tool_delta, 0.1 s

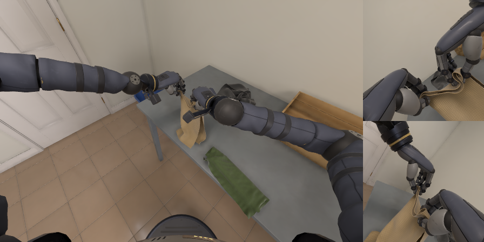R 55 404 420, -12 91 39, -27 -41 87, 0, tips 15 43 123, 21 58 126, 4 53 125, -13 49 121, -28 51 109. L -4 390 488, 40 87 30, -69 50 -52, 0, tips 16 -41 123, 21 -55 126, 4 -51 124, -13 -48 122, -27 -50 109. Base. Head 0 50. Camera 625, 0 77 64, 100 0 0

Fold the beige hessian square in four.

R477499524500500500500t502515494i499486495m500494497r500500500l500500500 L495489528501499500500t501483493i499511496m501503499l500500500
